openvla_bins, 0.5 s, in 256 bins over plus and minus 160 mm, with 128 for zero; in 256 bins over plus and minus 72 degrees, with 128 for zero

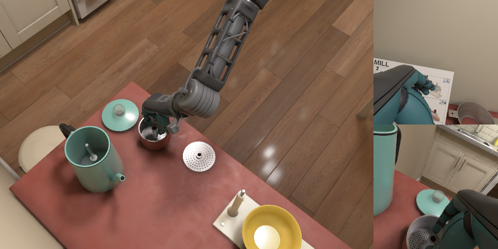R -88 6 967, -13 59 80, -76 -57 30, 12, tips 15 28 124, 15 66 125, 7 44 74, -10 40 66. L 323 273 516, -62 15 77, 32 -84 43, 96, tips 15 12 123, 21 -106 124, 4 -106 125, -13 -107 122. Camera 915, 2 -47 -88

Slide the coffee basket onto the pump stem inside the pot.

128 130 132 128 128 128 32 128 128 128 128 128 128 128 128 128 128 128 128 128 128 128 128 128 128 255 128 128 128 128 128 128 128 128 128 128 128 128
